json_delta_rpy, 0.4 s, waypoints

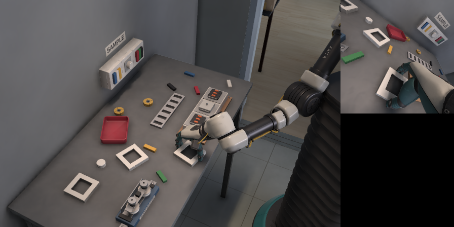R 567 -241 16, 0 0 -100, 38 -92 0, 79, tips 15 -1 125, 24 92 125, 6 93 125, -10 40 60, -21 39 54. Base. Camera 1017 541 1042, -31 -66 -68, -90 43 0

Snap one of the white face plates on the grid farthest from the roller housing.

{"arm": {"position": {"x": -2.1, "y": -1.6, "z": 16.3}, "rotation": {"roll": 0.0, "pitch": 0.0, "yaw": 0.2}, "grip": 0.67, "thumb": {"thumb_x": 2.0, "thumb_y": 24.1, "thumb_z": 0.0}, "index": {"index_x": -1.0, "index_y": -14.3, "index_z": 0.2}, "middle": {"middle_x": -0.1, "middle_y": -9.3, "middle_z": -0.7}, "ring": {"ring_x": 0.0, "ring_y": 1.4, "ring_z": -2.6}, "little": {"little_x": -0.2, "little_y": 1.2, "little_z": -2.0}}, "base": {"forward": -0.1, "left": 0.0, "turn_left": 0.0}}
